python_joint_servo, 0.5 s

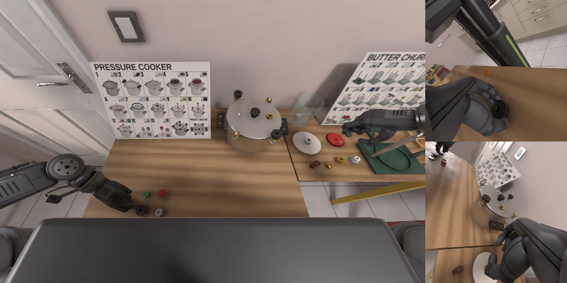R joints 75 111 -72 122 121 -62 -44, 336 -394 203, 0 0 -100, 65 76 0, 8, tips 15 25 91, 14 54 92, 5 36 62, -8 33 55, -18 33 50. L joints 83 100 -118 133 107 -65 -101, 198 301 16, 0 0 -100, 50 87 -1, 26, tips 13 -21 104, 20 -60 105, 6 -59 105, -8 -33 51, -18 -33 46. Torso joints 731. Base. Head 0 58. Camera 120 0 537, 53 0 -85, 0 -100 0
right.servo_j([1.314, 1.937, -1.254, 2.127, 2.117, -1.090, -0.766])
right.gripper.move(0.008)
right.move_thumb(0.015, 0.025, 0.091)
right.move_index(0.014, 0.054, 0.092)
right.move_middle(0.005, 0.036, 0.062)
right.move_ring(-0.008, 0.033, 0.055)
right.move_little(-0.018, 0.033, 0.050)
left.servo_j([1.445, 1.749, -2.063, 2.315, 1.865, -1.131, -1.755])
left.gripper.move(0.026)
left.move_thumb(0.013, -0.021, 0.104)
left.move_index(0.020, -0.060, 0.105)
left.move_middle(0.006, -0.059, 0.105)
left.move_ring(-0.008, -0.033, 0.051)
left.move_little(-0.018, -0.033, 0.046)
torso.move(0.731)
base.move(0.000, 0.000, 0.000)
head.move(-0.001, 1.012)

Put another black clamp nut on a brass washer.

right.move_ring(-0.009, 0.033, 0.054)
right.move_little(-0.018, 0.033, 0.049)
left.servo_j([1.459, 1.749, -2.033, 2.342, 1.877, -1.154, -1.715])
left.gripper.move(0.011)
left.move_thumb(0.014, -0.028, 0.103)
left.move_index(0.019, -0.054, 0.104)
left.move_middle(0.006, -0.055, 0.104)
left.move_ring(-0.008, -0.034, 0.048)
left.move_little(-0.018, -0.034, 0.044)
